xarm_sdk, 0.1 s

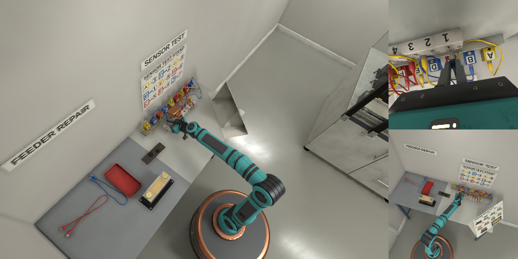R 801 -99 66, 87 6 -49, -7 100 0, 13. Camera 302 538 1339, 22 -48 -85, -77 -62 15
arm.set_servo_cartesian([801.3, -99.4, 65.8, 180.0, 60.8, -176.2])
arm.set_gripper_position(97)

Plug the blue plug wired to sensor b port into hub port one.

arm.set_servo_cartesian([800.9, -99.1, 57.1, 179.9, 60.8, -176.3])
arm.set_gripper_position(2)
